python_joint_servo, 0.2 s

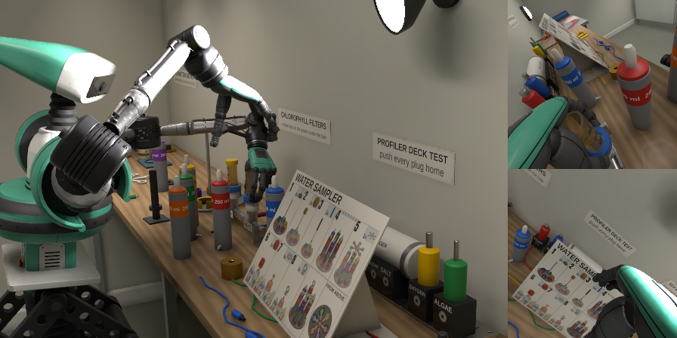R joints 33 110 19 124 110 -85 38, 354 -296 386, 0 0 -100, 100 0 0, 96, tips 15 -12 123, 21 106 124, 4 106 125, -13 107 122, -28 104 102. L joints 93 30 -84 54 124 -90 -66, 557 136 131, -22 2 -97, 9 100 0, 42, tips 17 -16 124, 25 -71 125, 6 -74 126, -10 -43 56, -22 -42 51. Torso joints 253. Base. Camera -133 -1467 623, 39 89 -23, 91 -41 -4
right.servo_j([0.577, 1.912, 0.328, 2.167, 1.922, -1.490, 0.668])
right.gripper.move(0.096)
right.move_thumb(0.015, -0.012, 0.123)
right.move_index(0.021, 0.106, 0.124)
right.move_middle(0.004, 0.106, 0.125)
right.move_ring(-0.013, 0.107, 0.122)
right.move_little(-0.028, 0.104, 0.102)
left.servo_j([1.628, 0.518, -1.463, 0.936, 2.163, -1.571, -1.156])
left.gripper.move(0.042)
left.move_thumb(0.017, -0.016, 0.124)
left.move_index(0.025, -0.071, 0.125)
left.move_middle(0.006, -0.074, 0.126)
left.move_ring(-0.010, -0.043, 0.056)
left.move_little(-0.022, -0.042, 0.051)
torso.move(0.253)
base.move(0.000, 0.000, 0.000)

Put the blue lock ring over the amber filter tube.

right.servo_j([0.577, 1.911, 0.327, 2.167, 1.922, -1.490, 0.668])
left.servo_j([1.634, 0.486, -1.460, 0.887, 2.162, -1.613, -1.199])
left.gripper.move(0.026)
left.move_thumb(0.014, -0.040, 0.119)
left.move_index(0.023, -0.062, 0.123)
left.move_middle(0.006, -0.062, 0.123)
left.move_little(-0.021, -0.042, 0.051)
base.move(0.000, 0.000, -0.001)
